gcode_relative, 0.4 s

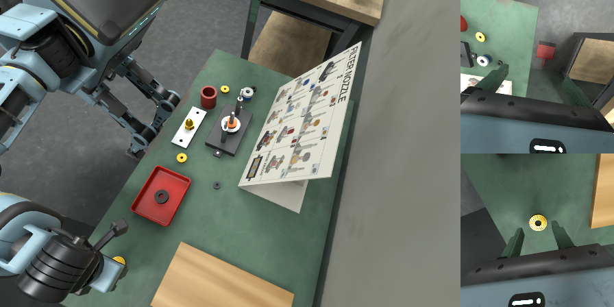R 485 -607 43, 0 1 -100, 100 5 0, 56. L 487 221 197, 0 0 -100, 0 100 0, 110. Base. Camera 674 -513 650, -10 43 -90, 90 43 10

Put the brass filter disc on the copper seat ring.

T1 G91 G1 X0.2 Y-0.2 Z-7.0
